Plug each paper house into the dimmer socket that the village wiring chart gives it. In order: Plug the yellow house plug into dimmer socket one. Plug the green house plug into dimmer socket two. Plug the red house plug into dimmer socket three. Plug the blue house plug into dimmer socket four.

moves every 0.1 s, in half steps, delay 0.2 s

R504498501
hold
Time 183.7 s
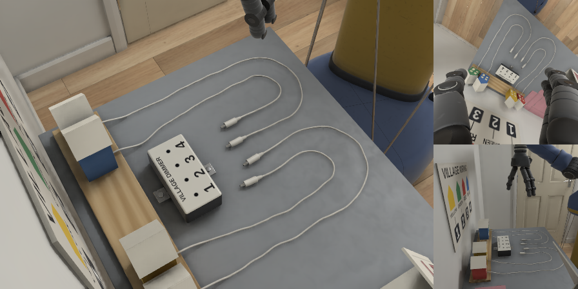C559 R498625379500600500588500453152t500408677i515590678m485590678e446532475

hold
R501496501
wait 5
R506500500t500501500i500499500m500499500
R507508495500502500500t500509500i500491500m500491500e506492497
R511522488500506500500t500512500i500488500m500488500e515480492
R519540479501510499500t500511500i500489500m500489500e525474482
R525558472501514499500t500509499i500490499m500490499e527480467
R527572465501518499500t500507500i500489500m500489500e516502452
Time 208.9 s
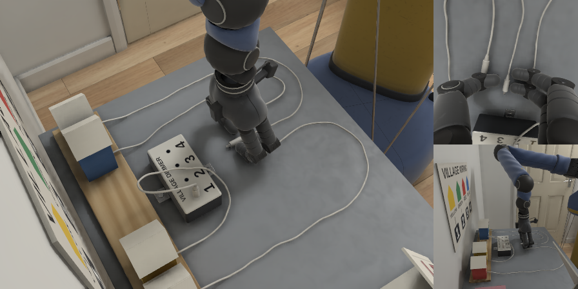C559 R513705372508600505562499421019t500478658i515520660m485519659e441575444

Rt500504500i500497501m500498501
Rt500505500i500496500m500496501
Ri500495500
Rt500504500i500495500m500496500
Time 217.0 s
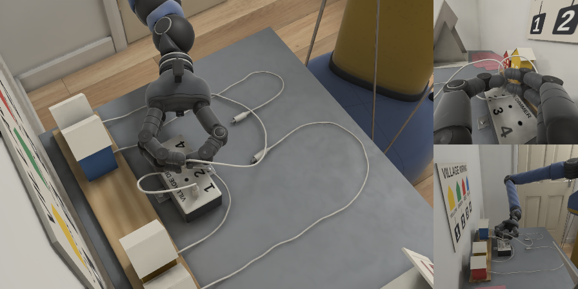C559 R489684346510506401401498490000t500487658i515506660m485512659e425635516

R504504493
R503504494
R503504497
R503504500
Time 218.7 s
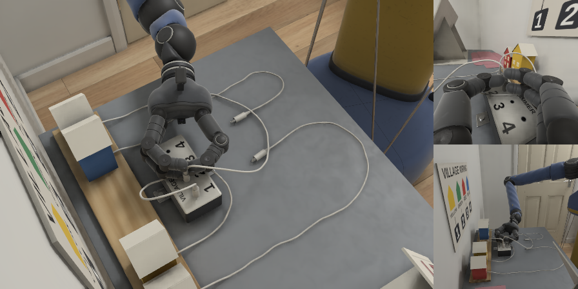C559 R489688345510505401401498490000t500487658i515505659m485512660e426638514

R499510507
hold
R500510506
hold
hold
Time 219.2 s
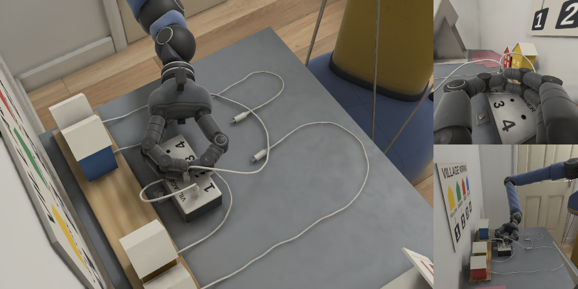C559 R489688346510504401401497490000t500487659i515505660m485512660e426638514

R502504504
R501500501
R501496501500500500500
hold
R501494501
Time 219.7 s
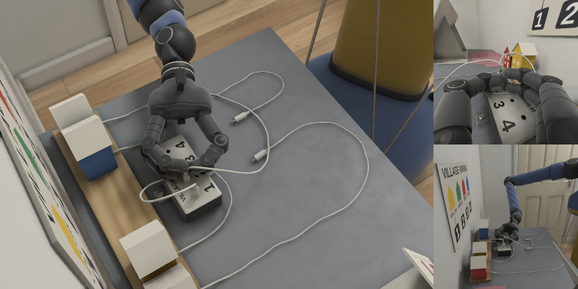C559 R489688345510505401401497490000t500487659i515505660m485512660e426638514

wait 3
Rt500511493i500492495m500492496
Rt500503496i500501498m500498498
Rt500495500i500511500m500506500
Rt500491501i500514500m500508500
Rt500491501i500514500m500510501
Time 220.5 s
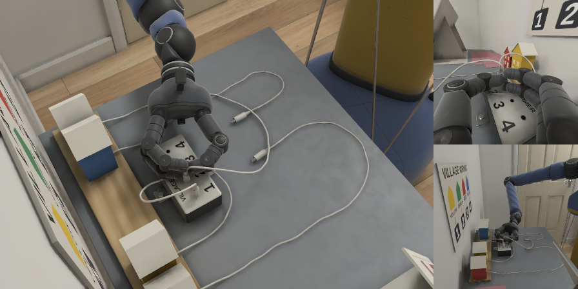C559 R489688345510505401401498490000t500487659i515506660m485512660e426638514

Rt500495500i500508501m500505501
Ri500503500
hold
hold
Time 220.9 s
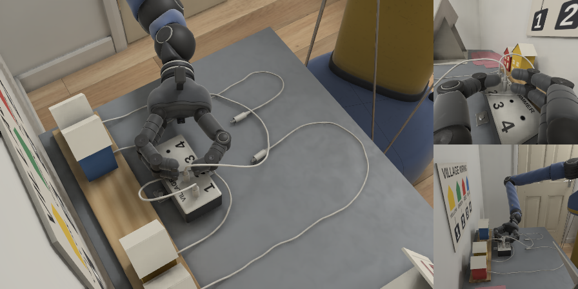C559 R489688346510504401401498490020t500478659i515520660m485520660e426638514

hold
R502496507
R502494513
R501492523
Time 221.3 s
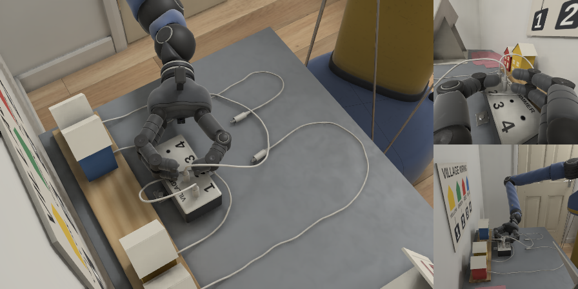C559 R489688346510505401401498490020t500478659i515520660m485520660e426638514

R503490527501498501500
R504486528503494506500
R507484525503488511500
R514480521507482517500
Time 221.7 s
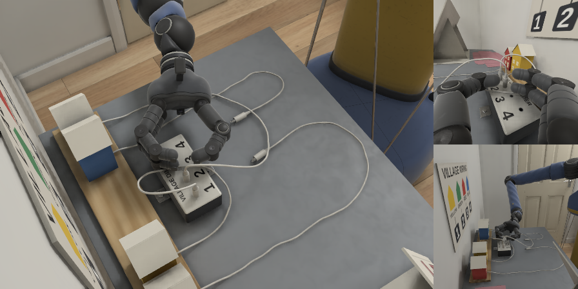C559 R489687350511505401401497489020t500478659i515520660m485520660e426636519

R519480515508476521500e493450526
R522478509510474522500
R523478507513472525500
R524480506513470525500
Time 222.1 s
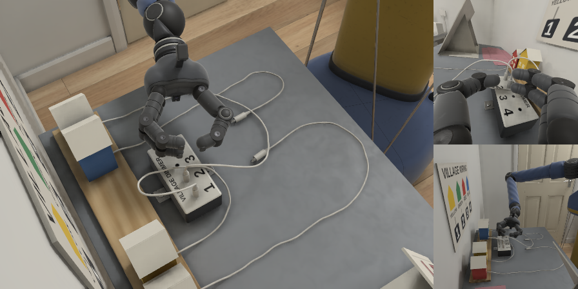C559 R492683354523512403404485476020t500478659i515520660m485520660e425629524

R524480506511470526500
R523488504511470526500
R523490504513470528500
R523494504514470526500
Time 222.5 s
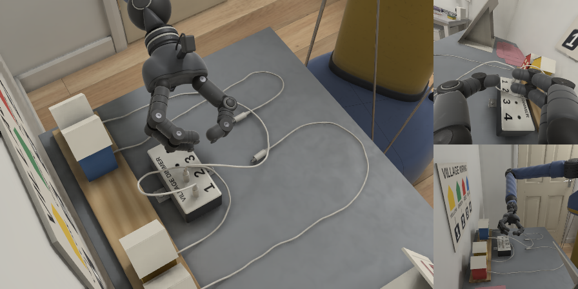C559 R497681356538524411415471456020t500478659i515520660m485520660e424620527

R524496506513470525500e494464473
R526498504513470525500
R527498503513470528500
R527498503513472528500
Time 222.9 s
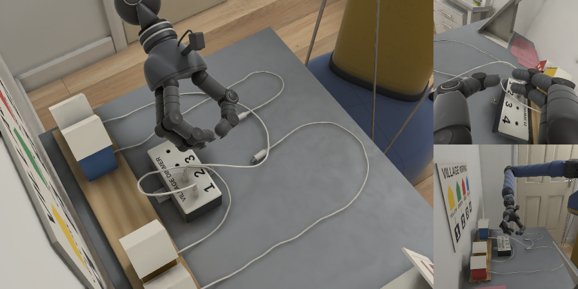C559 R502681357550539423433461437020t500478659i515520660m485520660e423614523

R526498504511472526500
R526498504513470525500
R526498504514470526500
R527498503513472528500e504458430
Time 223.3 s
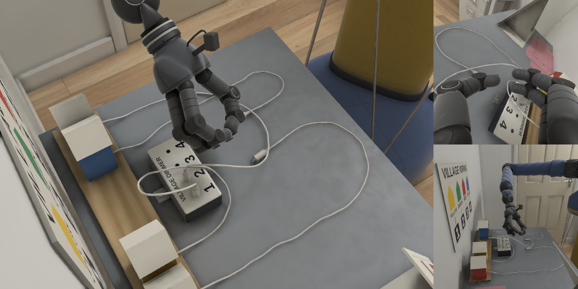C559 R507682358555555437455456422020t500478659i515520660m485520660e422608514

R530498503511472526500e508456426
R530498503511472526500e509450424
R529498504513472528500e511450419
R527498503513472528500
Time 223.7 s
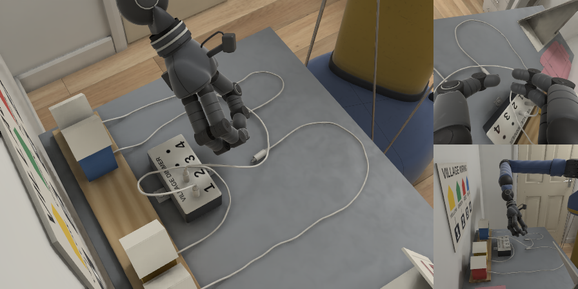C559 R512683360555569454480457412020t500478659i515520660m485520660e422599500

R527500503511470526500
R524508503513470528500
R523508502513472528500
R521514500513472528500
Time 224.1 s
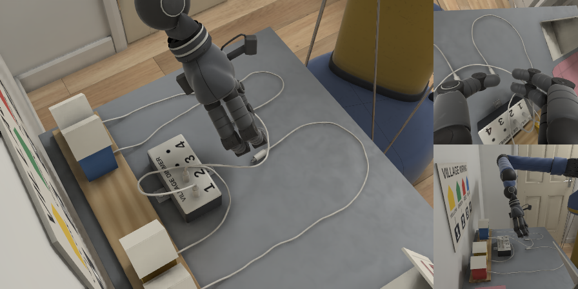C559 R517684361549582470507463408020t500478659i515520660m485520660e425590484

R518520500511472526500e539458406
R517520499511470526500e543454407
R516520501511470526500
R516520501511472529500
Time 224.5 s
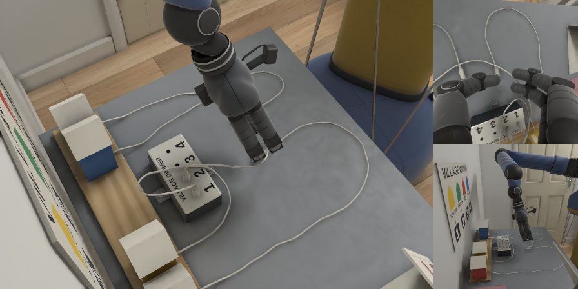C559 R520688361537592486532474409020t500478659i515520660m485520660e431581465

R517520502511472529500
R517520502511474526500
R516520501510476522500
R513518501508480518500
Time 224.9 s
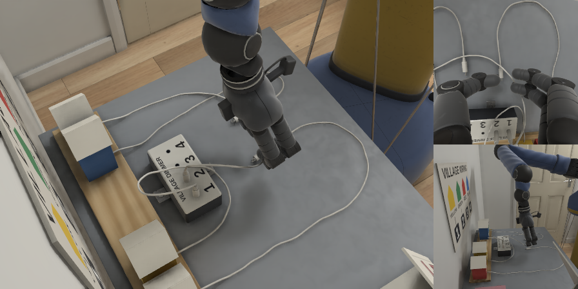C559 R522693362520598500554489416020t500478659i515520660m485520660e441572446

R509514502505486515500
R504508501
R504504501500498503500
hold
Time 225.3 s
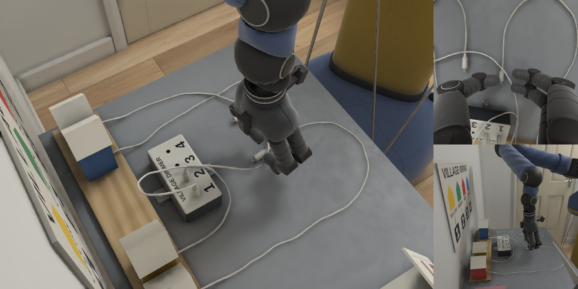C559 R524697362508599507564500424020t500478659i515520660m485520660e450569433

hold
hold
R507500507500498500500
R513504512e503498497
R519506520501496501500e503500494
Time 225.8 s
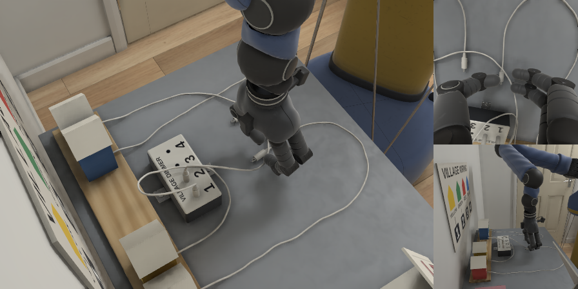C559 R524697362508599507565500424020t500478659i515520660m485520660e450569432

R523508526500494503500e500508494
R526512528500492500500e497514497
R526512528500492500500e500508497
R524510527500492500500
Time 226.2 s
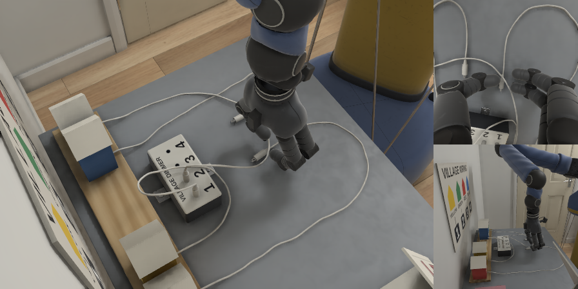C559 R527699366507599507567500426020t500478659i515520660m485520660e451569431

R524510524500494500500
R516514518500496500500
R509516508
R500512500
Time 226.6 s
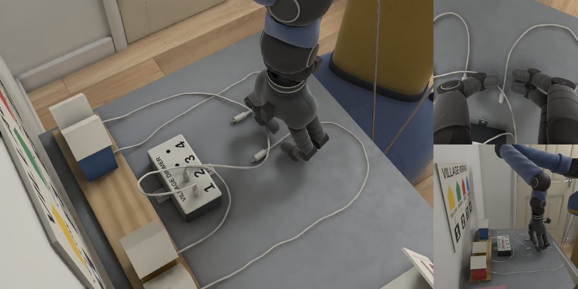C559 R532702372507599507571500429020t500478659i515520660m485520660e451570430

R494506495
R488502489
R484500485
R481498483
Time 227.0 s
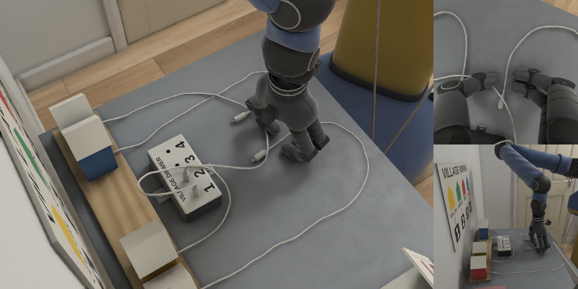C559 R532705372507599508571500430020t500478659i515520660m485520660e451572429

R481498485
R482498484
R482498484e499498501
R485500487
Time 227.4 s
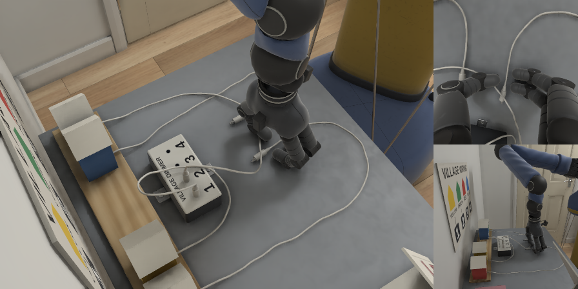C559 R528705369507599508571500430019t500478659i515520660m485520660e450573430

R488502489
hold
R500504500
hold
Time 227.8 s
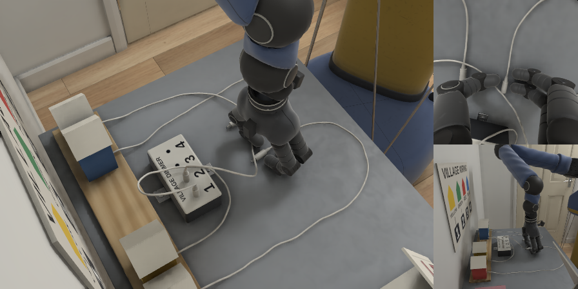C559 R524705366507599507571500430019t500478659i515520660m485519659e450572430

Rm500502502
R501502501
hold
Rt500505500i500496500m500498502
Ri500495500m500497501
hold
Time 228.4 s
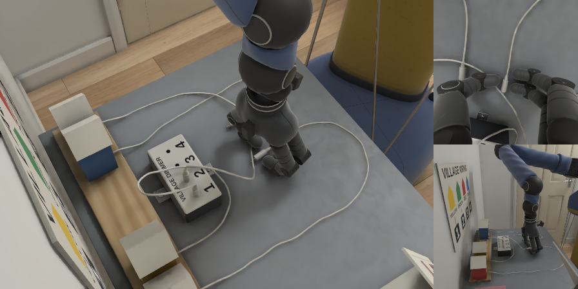C559 R524705365507600507571500430019t500478658i515520660m485519659e450572430

Rt500504500i500495500m500496501
Ri500495500
Rt500503500i500495500m500497501
Rt500503500i500495500m500497501
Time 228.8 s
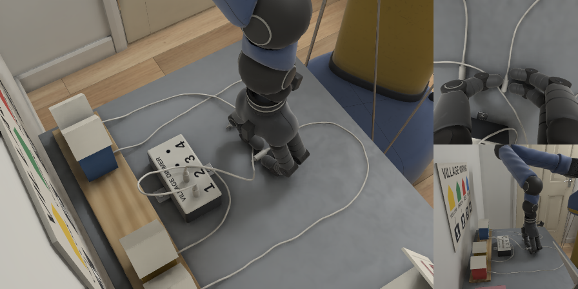C559 R524705365507600507571500430010t500483658i515515660m485516659e450572430

Rt500504500i500495500m500497501
Rt500499500i500495500m500501501
Ri500495500m500502501
Ri500494499
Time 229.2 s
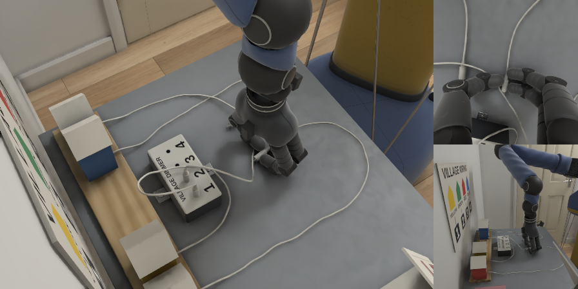C559 R524705365507600507571500430003t500486659i515510660m485513659e450572430

Rt500503499i500498498m500499500
Rt500504499i500498498
R503500503i500499498
R503496503
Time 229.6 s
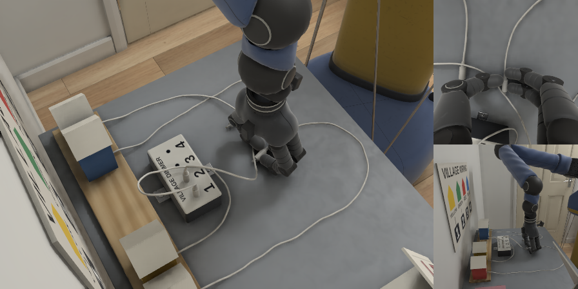C559 R524705365507600507571500430003t500484658i515507661m485513659e450572430

R503490503m500498500
R504484501
R504474501
R504466501
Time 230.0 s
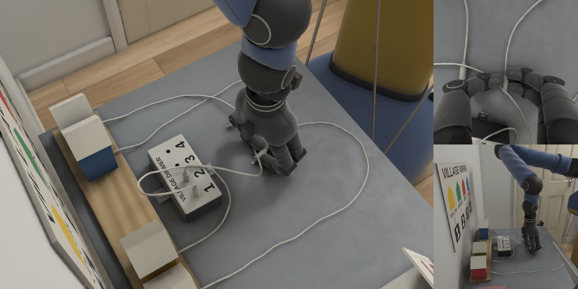C559 R524705365507599507571500430003t500486658i515508660m485514660e450572431

R501468501
R500474500t500503499
hold
R503494500
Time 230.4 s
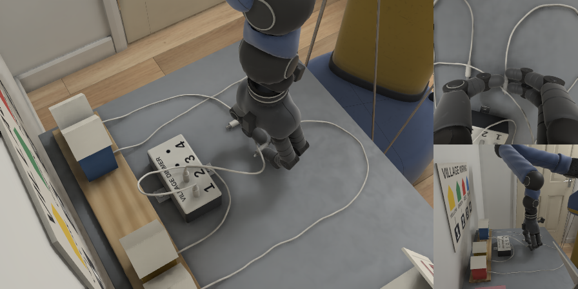C559 R524699365507599507571500430002t500486658i515508660m485514660e450569432

hold
Ri500497499
Rt500503498m500497499
R501496501i500496498
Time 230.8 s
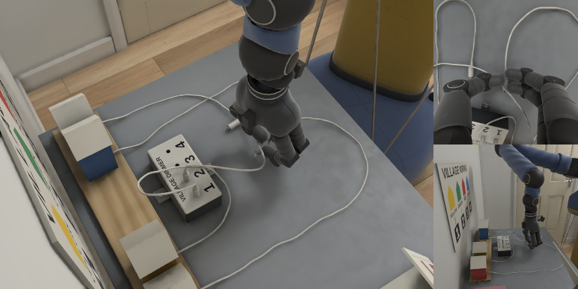C559 R524698365507599507571500430001t500487658i515508660m485513660e450568432

R500492500500502497500t500504498m500496499e492498512
R496488499498508493500t500505497m500496498e482502526
R489480498495514488500i500495497m500495498
R483472498492520482500t500506497
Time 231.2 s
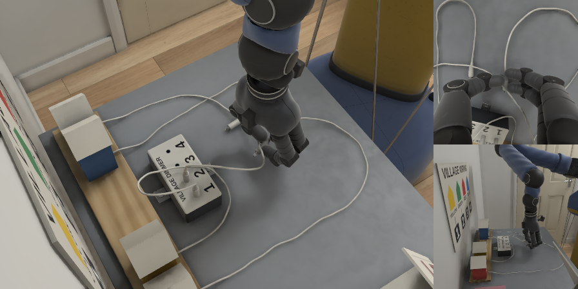C559 R524697365508599507571500430001t500487658i515507660m485513660e450568433

R480466498490526478500
R479464497492528476500t500507496i500494497m500494497
R477462496492528474500
R478462494492528474500t500508496m500493497
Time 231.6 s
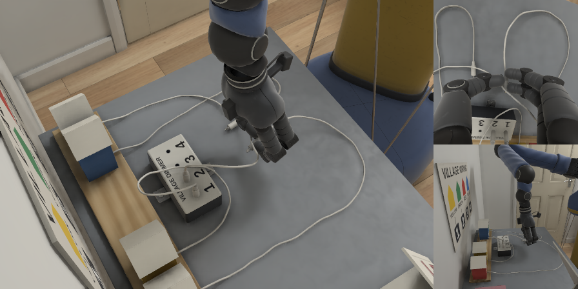C559 R520692364520598501560488421001t500487659i515507660m485513660e441570446

R479464497492528474500t500508495i500493496e457532593
R479466497490528475500t500509495m500492496
R479474497490528475500i500492495
R480482498490528475500t500510494m500491496
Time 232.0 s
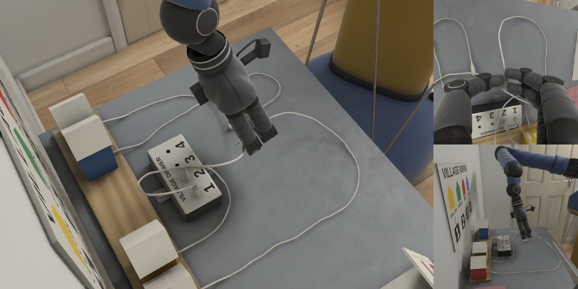C559 R516685363536593489539474412000t500487659i515507660m485513660e432576465

R479488497490530472500i500491495
R479490497490530472500
R479494497489528474500t500511493m500490495
R479494497490528475500t500512492i500490494
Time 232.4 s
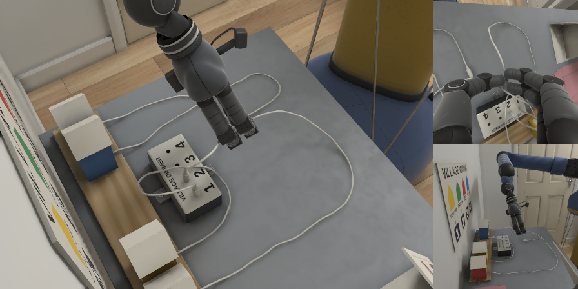C559 R511680362548584474514463408000t500487659i515507660m485513660e425585483

R480496498490528475500e488546578
R481496497489528474500e491540576
R481496497489528474500e491542576
R479494497489530474500
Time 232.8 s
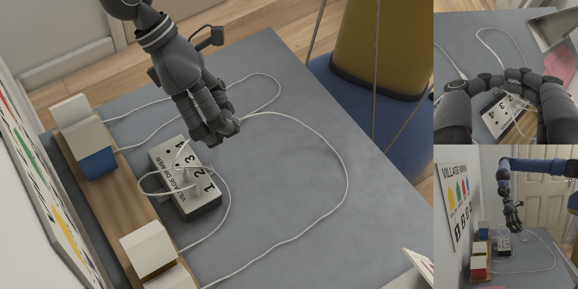C559 R506679361556572458488457410000t500487659i515506660m485513660e422595499

R480498498489530474500
R481494497489530474500
R481500497490530475500
R480500495490528475500
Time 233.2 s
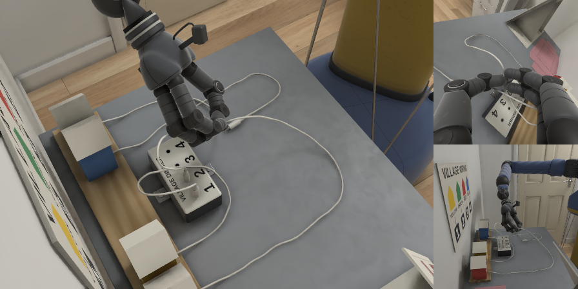C559 R502678359557558442462456419000t500487659i515506660m485513660e422603513

R480502495489528474500
R477504496489530474500
R480504495489530474500
R480504495489530474500
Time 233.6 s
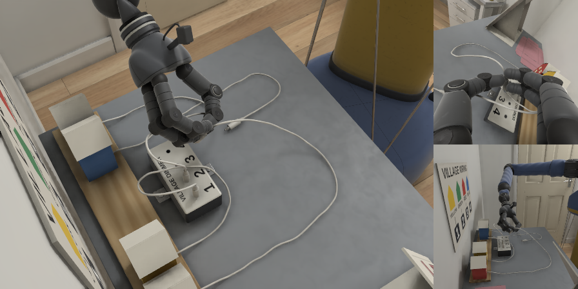C559 R497678358553543427439460432000t500487659i515506660m485513660e422610523

R480504495490530475500
R478504494489528476500e504524514
R478504494487528475500
R478504494489530474500
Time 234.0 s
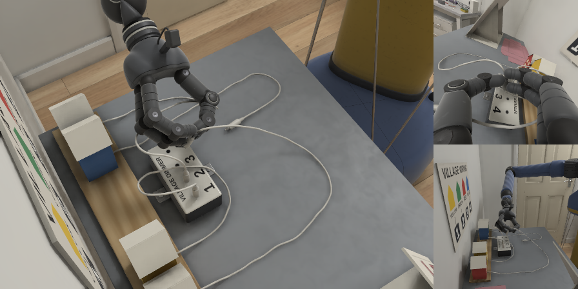C559 R492679356543529415419470449000t500487659i515505660m485513660e423616529

R483506495490530475500
R488506495490530475500
R493510496489528476500
R497512497490526478500
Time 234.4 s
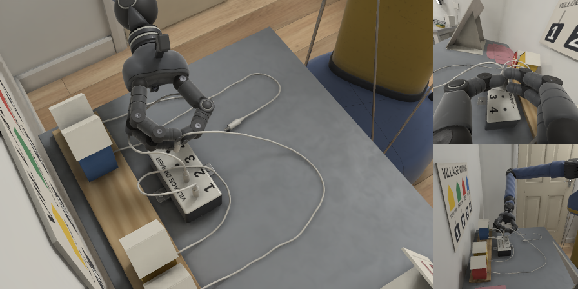C559 R486680355529517406407483469000t500487659i515505660m485513660e424621530

R503512500493520483500
R504508501494514489500
R504504501497508494500
R503502500499504499500
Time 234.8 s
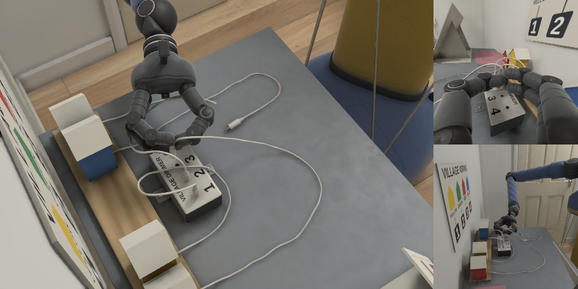C559 R484682354513508401401497486000t500487659i515505660m485513660e425629527

hold
R503498500
hold
hold
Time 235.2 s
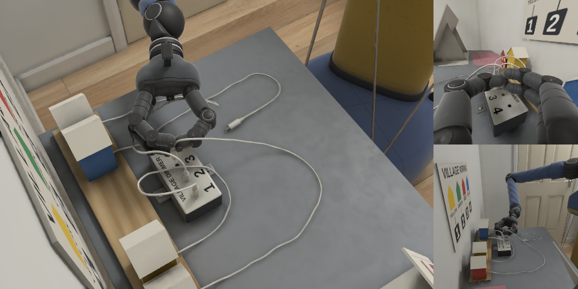C559 R484683354510506401401500490000t500487659i515505660m485513660e425631525

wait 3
R504500501500502497500
R504504501500502494500
R506508500
R506508497501500496500e500502492
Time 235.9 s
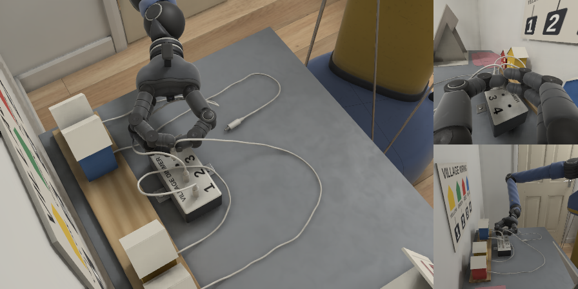C559 R485683354509506401400500491000t500487659i515505660m485513660e425632525

R507508495e500502492
R505504494e501504490
R503502494e501504493
R501504496e501504493
